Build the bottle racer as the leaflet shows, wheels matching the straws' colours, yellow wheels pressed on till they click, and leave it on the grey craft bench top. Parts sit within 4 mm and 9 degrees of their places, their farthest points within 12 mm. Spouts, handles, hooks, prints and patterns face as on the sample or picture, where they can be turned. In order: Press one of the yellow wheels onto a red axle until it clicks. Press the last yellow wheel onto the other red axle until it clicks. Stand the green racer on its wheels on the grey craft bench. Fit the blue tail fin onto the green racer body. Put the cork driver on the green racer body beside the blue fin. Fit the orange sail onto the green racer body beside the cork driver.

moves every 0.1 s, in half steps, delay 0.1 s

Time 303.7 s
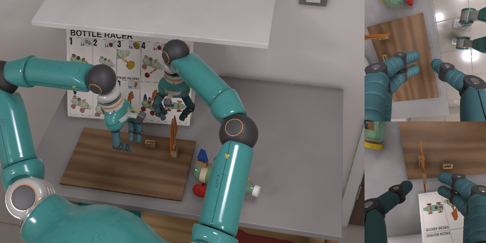C546 R485793545492600502402492519037t500472645i512526646m488527647e526747480 L457779504521598502458511410016t500517645i512484646m488484646e376739525

R502504499t500504500i500496500m500495500
R502522499t500505500i500495500m500494500
R502544499t500505500
R499558498t500505500i500495500m500494500
R499562498t500505500i500495500m500494500
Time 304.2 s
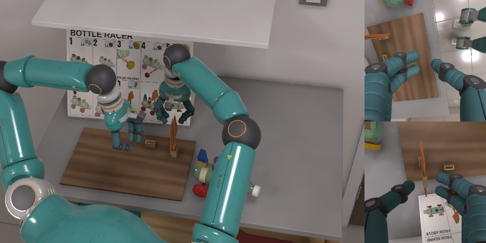C546 R485798544492600502402491519028t500476645i512522646m488522647e528749480 L457779504521598502458511410016t500517645i512484646m488484646e376739525

R501560497t500505500m500494500
R501554497501500502500t500505500i500495500m500494500
R499542498t500505500i500495500m500494500e510514502
R500528500t500505500m500494500e503504501
R500514500t500505500i500495500m500494499
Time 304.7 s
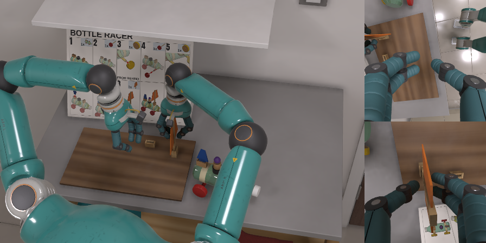C546 R485813544491600503402491519014t500484645i512516646m488514647e532755481 L457779504521598502458511410016t500517645i512484646m488484646e376739525

Rt500505500i500495500m500494499
Rt500505500i500495500m500494500
Rt500505500i500495500
Rt500499500i500495500m500501500
R500498500i500495500m500501499
